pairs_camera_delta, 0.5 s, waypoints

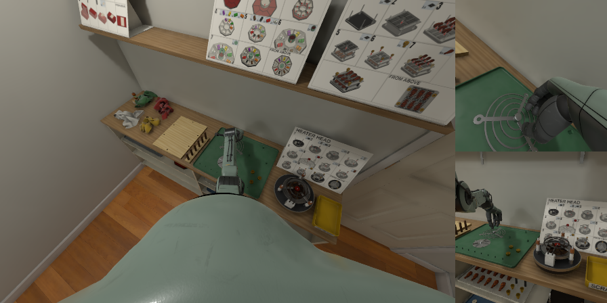R 50 -70 1103, 0 55 83, 39 -77 51, 26, tips 19 33 148, 31 78 150, 8 79 150, -13 50 74. Base. Camera 1807, 0 -56 -83

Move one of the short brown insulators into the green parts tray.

position x=+104 y=+87 z=-127 rotation rx=-0.5 ry=-4.3 rz=-6.6 thumb thumb_x=+0 thumb_y=+0 thumb_z=+0 index index_x=+0 index_y=+0 index_z=+0 middle middle_x=+0 middle_y=+0 middle_z=+0 ring ring_x=+0 ring_y=-1 ring_z=+5 | base forward=+0 left=+0 turn_left=+0.0
